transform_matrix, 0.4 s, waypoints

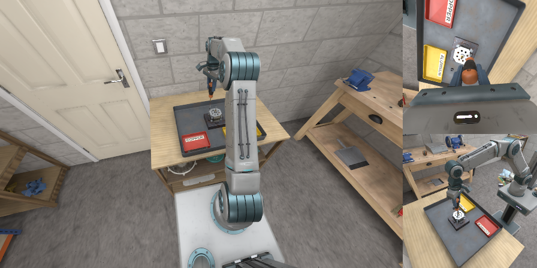R 682 -72 284, 0 1 -100, 90 44 0, 31. Base. Camera -3 135 756, 60 -13 -79, -21 -98 0
matrix: -0.438 0.899 -0.005 0.682 0.899 0.438 0.009 -0.072 0.010 0.000 -1.000 0.284; gripper: 0.031
base: 0.000 0.000 0.000

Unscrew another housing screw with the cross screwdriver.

matrix: 0.449 0.894 0.000 0.689 0.894 -0.449 0.011 -0.071 0.010 -0.005 -1.000 0.276; gripper: 0.000
